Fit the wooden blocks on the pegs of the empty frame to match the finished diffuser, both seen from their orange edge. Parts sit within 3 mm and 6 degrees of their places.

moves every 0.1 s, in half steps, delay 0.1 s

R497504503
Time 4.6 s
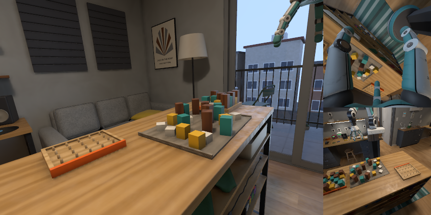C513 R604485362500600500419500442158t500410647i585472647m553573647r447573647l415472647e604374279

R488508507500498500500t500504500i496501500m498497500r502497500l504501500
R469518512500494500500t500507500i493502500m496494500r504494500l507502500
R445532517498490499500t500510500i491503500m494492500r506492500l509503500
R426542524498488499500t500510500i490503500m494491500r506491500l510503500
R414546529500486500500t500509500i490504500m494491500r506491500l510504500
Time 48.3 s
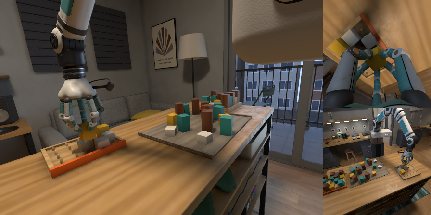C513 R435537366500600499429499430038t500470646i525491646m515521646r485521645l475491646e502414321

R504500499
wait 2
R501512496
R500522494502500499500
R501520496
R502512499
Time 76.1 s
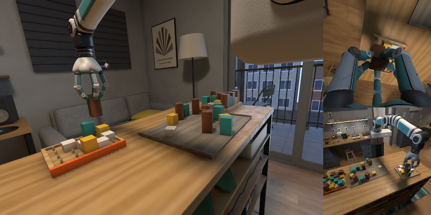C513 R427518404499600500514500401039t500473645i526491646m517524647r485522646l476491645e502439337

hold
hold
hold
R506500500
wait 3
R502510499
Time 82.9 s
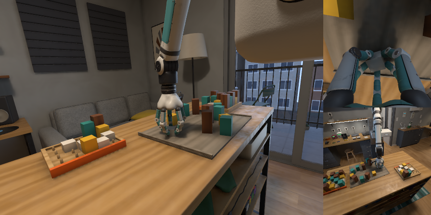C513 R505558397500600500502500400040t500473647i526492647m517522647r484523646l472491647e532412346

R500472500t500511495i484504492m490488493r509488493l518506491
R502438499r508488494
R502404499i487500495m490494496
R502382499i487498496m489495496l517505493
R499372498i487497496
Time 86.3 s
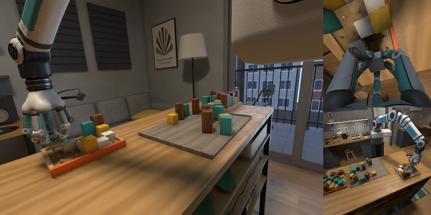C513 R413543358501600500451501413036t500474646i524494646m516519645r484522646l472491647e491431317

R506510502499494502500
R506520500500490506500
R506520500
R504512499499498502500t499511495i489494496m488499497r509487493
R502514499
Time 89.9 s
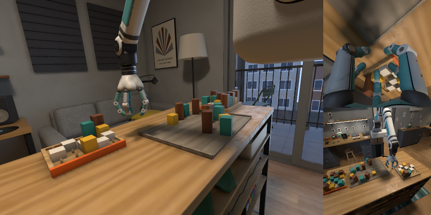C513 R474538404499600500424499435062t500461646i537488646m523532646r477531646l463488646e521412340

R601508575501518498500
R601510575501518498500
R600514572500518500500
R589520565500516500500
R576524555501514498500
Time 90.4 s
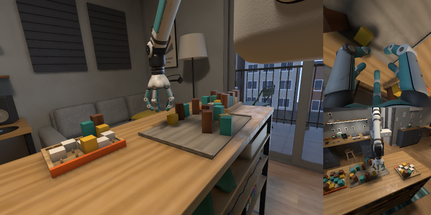C513 R500541424499600499415499448062t500461646i537488646m523532646r477531646l463488646e534418351

R554530538502510499500
R533532524502506501500
R516520511
hold
hold
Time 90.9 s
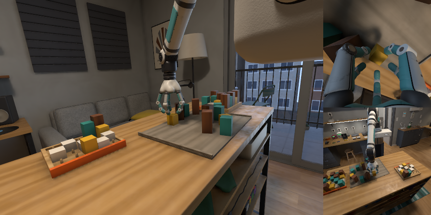C513 R508546431500600500412500453062t500461646i537488646m523532646r477531646l463488646e538423355

hold
hold
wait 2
R499502498
hold
hold
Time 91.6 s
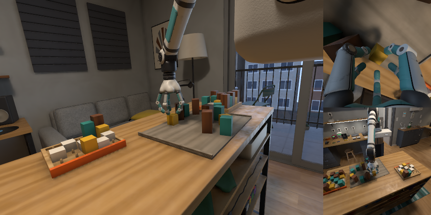C513 R508547431500600500412500453062t500461646i537488646m523532646r477531646l463488646e537423355

hold
R502516499t500503500i498500500m499498500r502498500l503501500
R503532497t500506500i494501500m497495500r504495500l506502500
R503532497t500509500i491503500m495493500r506493500l509503500
R501522498500502500500t500511500i490503500m494491500r507491500l511504500
Rt500502500i498501500m499498500r501499500l502501500
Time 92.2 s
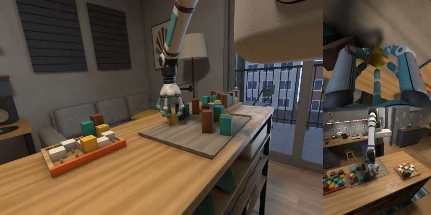C513 R508552431500600500412500453049t500468646i532490646m520527646r481526646l469490647e537427356

Rt500504499i495502498m497495498r503495498l506502498
Rt500506497i490503495m494492496r506491495l510503495
Rt500510496i485505494m491489494r509487494l515504493
R501496498r508490494l513504494
R499474498m493491495r508492495l511502495
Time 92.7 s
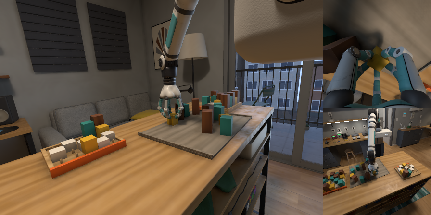C513 R508552430500600500412500453038t500473646i528491645m516522645r484520645l475493645e537427356

R490446491
R468424474m494491495r508493496
R446418457i486504494
R423434442
R409454432
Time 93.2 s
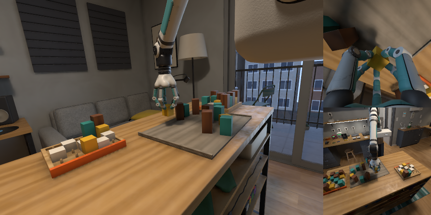C513 R499535424500600501411500453037t500473646i528491646m516522645r484520645l475493645e533413347

R402474428r509494496l511500496
R401486426498500499500
R399494425
R399498425
R399500425
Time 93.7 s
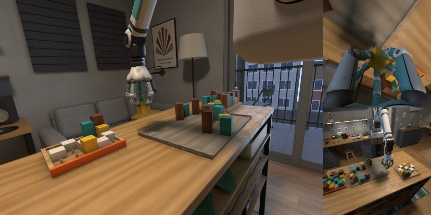C513 R471530404501600500411500453037t500473646i528491646m516522645r484521645l475493645e520410337

R399502425
R401502426
R401502426m495490496r510494496l511499496
R400502428499502502500
R402504428
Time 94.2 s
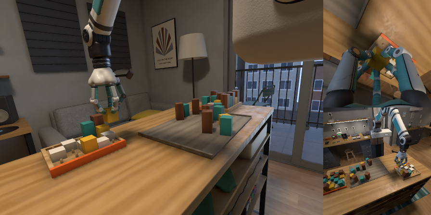C513 R443530383501600500411500454037t500473646i528491646m516521645r484521645l475493645e506414327

R411506433
R423508442m493491495r509495495l511498496
R442510456
R461512470
R482508484
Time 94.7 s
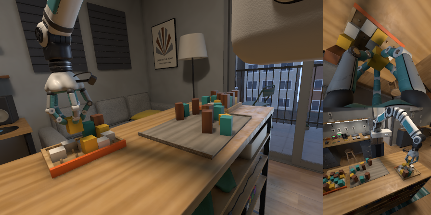C513 R421532368500600500411500454037t500473646i528491646m516521645r485521645l475493645e497423321

hold
Ri486505493r509495496l510497496
hold
hold
hold
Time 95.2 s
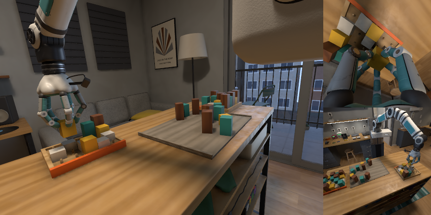C513 R419533367500600500411500454037t500473646i528491646m516521645r484521645l475492645e497423321

hold
R504498501
hold
R504500499t500509496i485506493m494490495r509496497l510496497
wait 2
R504510499498500499500
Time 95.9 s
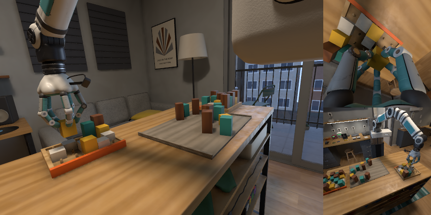C513 R419533367500600500411500454037t500473646i528491646m516521645r484521645l475492645e497423321

R504520499496500499500
R504520499
R504514499
R502514499
R502520499
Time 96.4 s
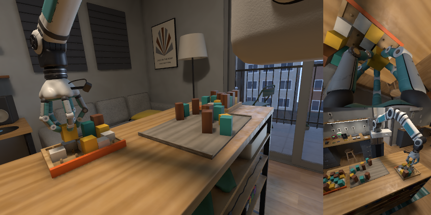C513 R420538367501600498411500454037t500473646i528491646m516521645r484521645l475492645e496426322

R502526499
R502530501
R502530501
R504530499
R504526499i485505493r510497496
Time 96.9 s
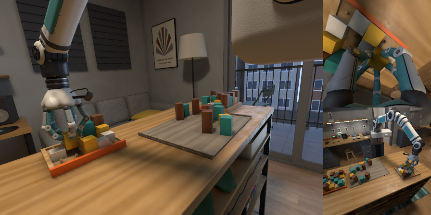C513 R420545367501600498411500454037t500473646i528491646m516521645r484521645l475492645e494431323

R502522501
R502520501
R504518499
R504510499
Rm493490494l509495497
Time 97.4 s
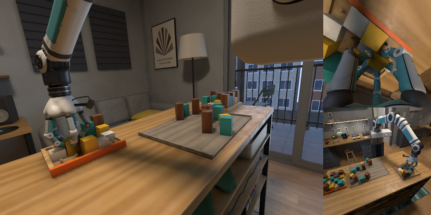C513 R419550367500600498411499454037t500473645i528491646m517521645r485521645l475492645e494434323

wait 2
Rt500504498i492503497m497495498r505499499l505498499
R502502499t500501500i499500500m500500501r500500501l501500500
R502500499t500499500i501500500r500501500l499500500
R504500499m500501500r500501500l499499500
R504500499t500499499i500500499m500500499r500501499
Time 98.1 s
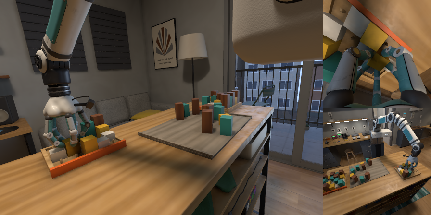C513 R419550367501600498411500454040t500471646i530490646m517523646r484522646l474493646e494435323

R504494499t500499500i501500500m501501499r500501500l499499500
R504470499t500494500i504498500m503504499r497505500l495497500
R509442505t500491500i509497500m506508500r494509500l489496500
R532422520500504500500t500492501m505507501r494508501l491496501
R562422539500510500500t500495501i504499501
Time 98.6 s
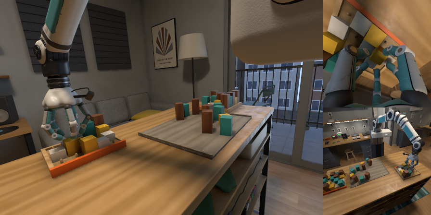C513 R422539369501600498411500455056t500463646i537488646m522529645r479529646l466489646e497426323

R585438558500514500500
R600462566500516500500l499500500
R607480570500518500500
R609490571500518500500m500501501r500501500
R611496571501518498500
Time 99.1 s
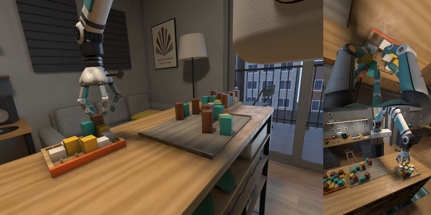C513 R449529387499600498405499470061t500462647i537488647m523531646r477531646l463488646e511411330

R611500569501518498500
R611500571502518501500
R611500571502518501500
R609500571501518498500
R609502571501518498500
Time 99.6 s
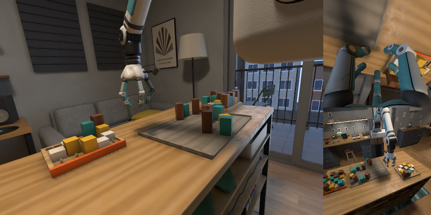C513 R478528406499600499401499487062t500462647i537488647m523532647r477532646l463488646e525407339

R609502571502518499500
R611500571502518501500
R609500571500518500500
R609502571501518498500
R609502571502518499500
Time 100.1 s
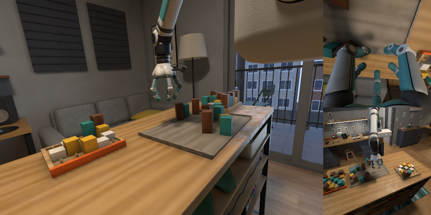C513 R508528426499600499400500504062t500462647i537488647m523532647r477532646l463488646e539410348

R609502571502518499500
R609500571502518499500
R609502569500518500500
R609500571500518500500
R607502570502518499500
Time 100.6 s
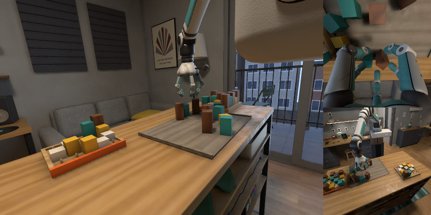C513 R538528446499600499402500521062t500462647i537488647m523532647r477532646l463488646e553420358

R605514568502518499500
R600530564500516500500
R579554552500514500500
R553572534502510499500
R527568516
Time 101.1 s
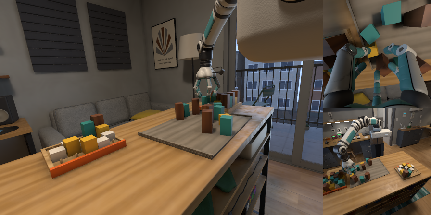C513 R561539462500600499406500534062t500462647i537488647m523532647r477532646l463488646e564444366

R509552505
R500528500
R499510498
hold
hold
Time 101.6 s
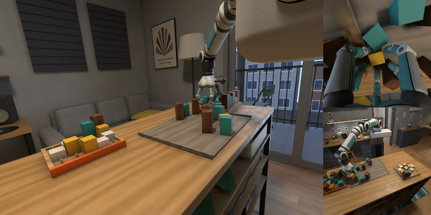C513 R563547463500600500406500535062t500462647i537488647m523532647r477532646l463488646e565451367

hold
hold
R497500497
R497500495
R497500495
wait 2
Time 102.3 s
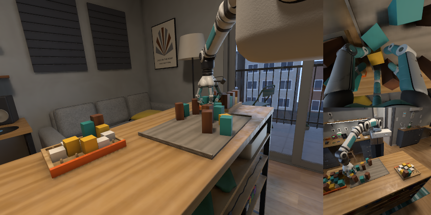C513 R562547463500600500406500534062t500462647i537488647m523532647r477532646l463488646e565450367

R501516498t500501500i498501500m499498500r500499500l501500500
R501530498t500505500i495502500m497495500r502496500l504501500
R501532498500498500500t500508500i492503500m495493500r504494500l507502500
R500520500t500511500i490503500m493491500r506492500l510503500
R501510498500500500500t500505500i494502500m496495500r507491500l510503500
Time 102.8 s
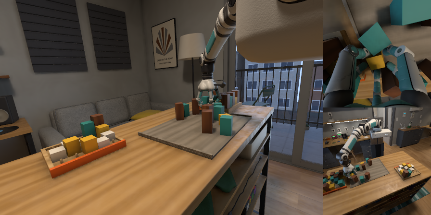C513 R562552463500600500406500534048t500469647i531490647m519526647r480527646l469490646e565456367

Rt500505500i494502500m496495500r503496500l504502500
Rt500501500i499500499m499499499r503496500l499500500
Rt500504498i493502497m495494497r502497498l505502497
R499496498t500508496i488503494m492490494r506492495l512504494
R499474498i489503495l513504495
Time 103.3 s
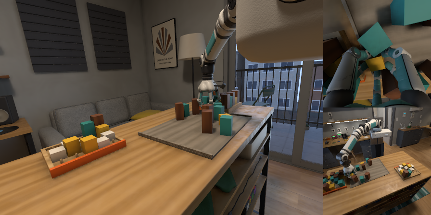C513 R562552463500600500406500534039t500473646i527492646m516522647r484522646l472491646e565456367

R499442498t500508497i489503496m492490495r507491495l514504495
R499408496t500509496i488503495m491490494r507490495l515504494
R493392490500498500500t500510496i486502495m490489494r508489494l516505493
R467402470500490500500
R438426449500482500500m490490494
